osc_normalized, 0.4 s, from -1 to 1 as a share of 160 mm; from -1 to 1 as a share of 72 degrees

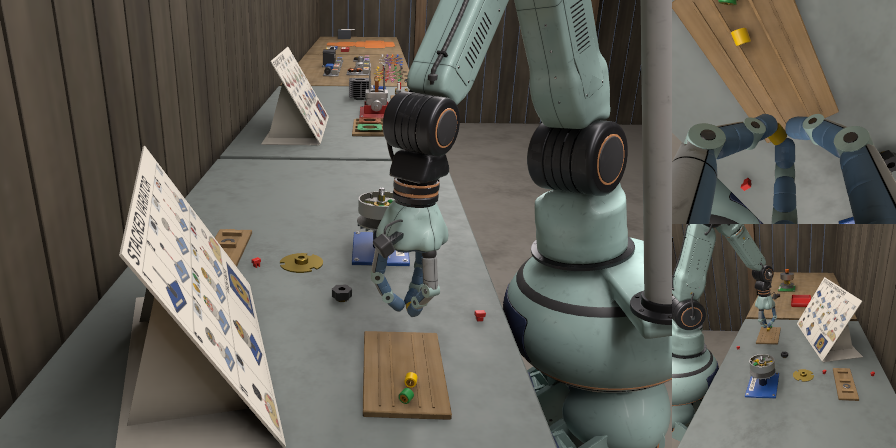R 245 232 87, 3 2 -100, 54 -84 0, 11, tips 0 -15 146, 9 5 145, -12 8 146. Base. Camera 306 1012 512, 5 -93 -37, -100 -5 0

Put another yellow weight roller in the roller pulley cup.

[0.141, -0.635, 0.172, 0.028, -0.074, 0.111, 0.90, 0.000, 0.000, 0.000, 0.000, 0.000, 0.000, 0.000, 0.000, 0.000, 0.000, 0.000, 0.000]
